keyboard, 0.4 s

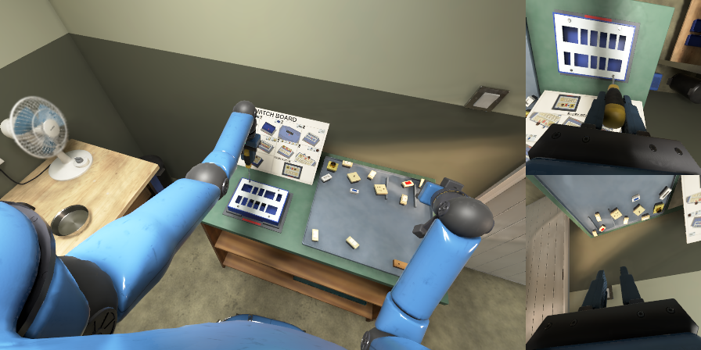R 459 535 350, 38 62 68, -87 0 49, 26. L -60 720 624, 0 100 0, -93 0 38, 30. Base. Camera 945, 0 80 60, 100 0 0

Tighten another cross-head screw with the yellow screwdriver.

L> a2 f4 q29 x29
